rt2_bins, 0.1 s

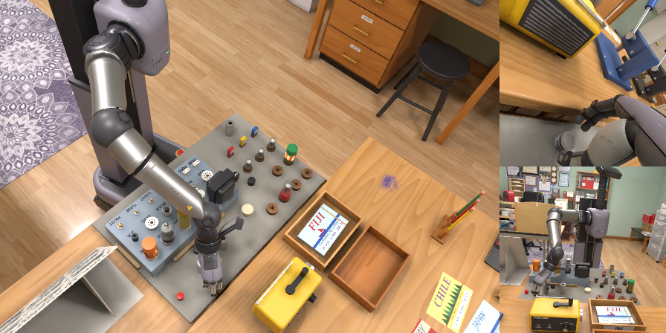R 570 -460 47, 0 0 -100, 58 -81 0, 37, tips 12 15 105, 20 64 105, 5 65 105, -8 34 55. Base. Camera 708 -778 1089, -17 54 -82, 89 44 11

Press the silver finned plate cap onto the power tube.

0 128 128 125 128 128 128 152 128 128 128 128 129 128 128 130 128 127 128 127 128 128 128
